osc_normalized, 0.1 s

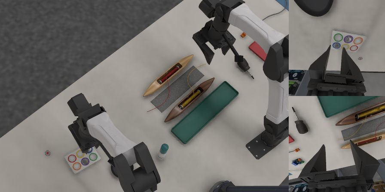R 399 -292 967, -2 4 -100, 1 100 4, 75. L 389 272 892, 15 -1 -99, 9 100 0, 36. Camera -44 622 2388, 29 -37 -88, -61 -78 13

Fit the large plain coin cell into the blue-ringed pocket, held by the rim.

[0.000, 0.000, 0.000, 0.000, 0.000, 0.000, -1.00, -0.002, 0.000, 0.091, -0.004, -0.046, 0.000, -0.77]
